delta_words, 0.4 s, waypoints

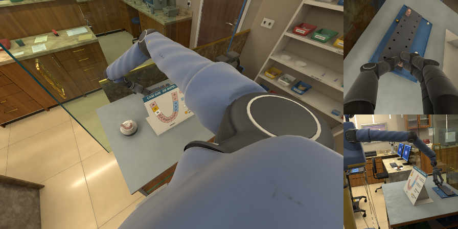R -207 804 852, 55 77 33, 75 -27 -61, 4, tips 0 -14 177, 15 9 177, -15 16 179. Base. Head -45 52. Camera 1732, 0 79 61, 100 0 0

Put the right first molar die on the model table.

R left 3 up 43 near 5 ccw 2 close 4t500503499i500500500m500496499 B500500500
